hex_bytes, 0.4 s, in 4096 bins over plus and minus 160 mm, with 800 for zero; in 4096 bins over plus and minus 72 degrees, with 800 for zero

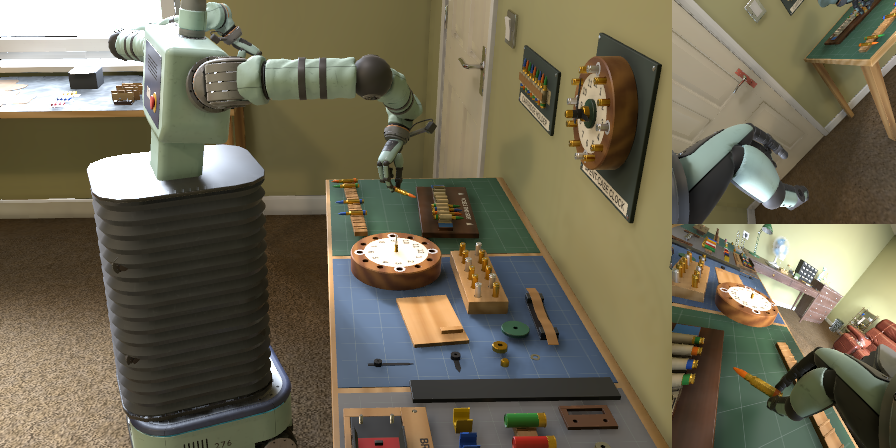R 140 689 1688, 18 97 -19, -71 0 -71, 2, tips 12 29 105, 14 49 105, 6 37 58. L -262 551 2265, 0 100 1, -100 0 -3, 26, tips 13 -12 104, 13 -66 105, 5 -36 62. Base. Camera 753, 0 42 91, 100 1 0

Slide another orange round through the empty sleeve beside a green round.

91E7C98908E17FE4C1FFF800800800800800800800800800800800800800800800AB2800800800800800800800800800800800800
